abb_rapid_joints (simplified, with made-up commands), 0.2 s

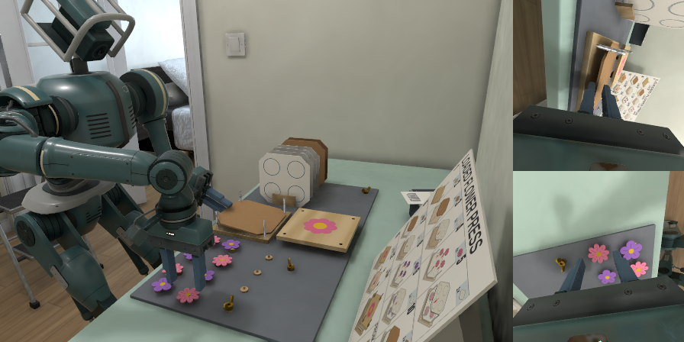R joints 96 43 -105 66 -81 81 -68, 574 -332 815, 0 2 -100, -100 0 0, 52. L joints 15 -1 -51 113 -38 -79 -44, 478 -12 805, 91 -1 -42, 42 0 91, 14. Torso joints 270. Base. Camera 959 -818 1232, -41 85 -33, 91 42 -4
T_ROB_R: MoveAbsJ [95.8,42.9,-105.2,65.7,-80.6,81.1,-68.5], v10, fine, tool0;
T_ROB_R: g_MoveTo 51.9;
T_ROB_L: MoveAbsJ [14.9,-0.8,-51.0,112.8,-37.6,-78.6,-43.7], v10, fine, tool0;
T_ROB_L: g_MoveTo 14.0;
Set_torso [270.0];
Set_base [0.0,0.0,0.0];

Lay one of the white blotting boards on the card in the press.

T_ROB_L: MoveAbsJ [12.2,0.5,-52.9,117.3,-39.9,-80.7,-44.2], v150, fine, tool0;
Set_base [0.0,-0.3,0.0];
